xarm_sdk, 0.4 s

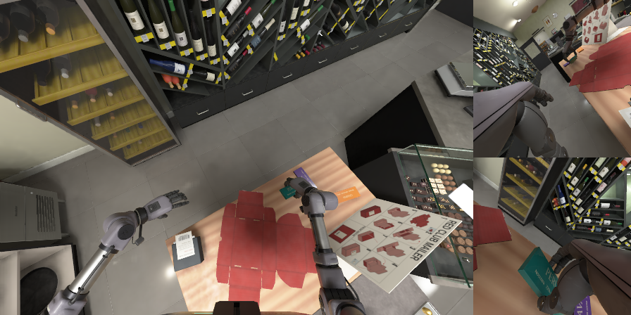R 402 -292 941, 0 0 -100, 88 47 0, 52, tips 15 12 125, 24 81 125, 5 77 125, -11 40 63, -27 37 57. L 300 281 1027, 14 -20 -97, -56 80 -24, 96, tips 15 12 123, 26 -105 124, 5 -106 125, -16 -106 122, -40 -102 103. Base. Head 0 66. Camera 219 0 1785, 41 0 -91, 0 -100 0
right.set_servo_cartesian([402.3, -291.9, 940.8, -179.8, 0.2, 118.2])
right.set_gripper_position(462)
right.move_thumb(15.1, 12.3, 124.6)
right.move_index(23.6, 81.4, 125.4)
right.move_middle(5.0, 77.5, 125.1)
right.move_ring(-11.4, 40.0, 63.1)
right.move_little(-27.0, 37.4, 57.2)
left.set_servo_cartesian([299.5, 280.8, 1027.0, -166.1, -0.1, -145.1])
left.set_gripper_position(850)
left.move_thumb(15.0, 12.0, 123.1)
left.move_index(25.9, -105.4, 124.4)
left.move_middle(5.0, -106.2, 125.3)
left.move_ring(-16.1, -106.3, 121.7)
left.move_little(-39.7, -102.0, 103.2)
base.move(0.0, 0.0, 0.0)
head.move(0.0, 66.0)

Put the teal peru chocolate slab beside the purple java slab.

right.set_servo_cartesian([408.7, -322.5, 946.3, -180.2, 0.2, 101.8])
right.set_gripper_position(331)
right.move_thumb(16.1, 23.1, 123.3)
right.move_index(22.6, 71.4, 124.2)
right.move_middle(5.0, 72.5, 124.1)
right.move_ring(-11.4, 40.0, 58.2)
right.move_little(-27.1, 37.4, 54.0)
left.set_servo_cartesian([299.7, 280.6, 1026.9, -166.1, -0.1, -145.1])
base.move(-0.1, -0.1, 0.0)
head.move(0.0, 66.1)
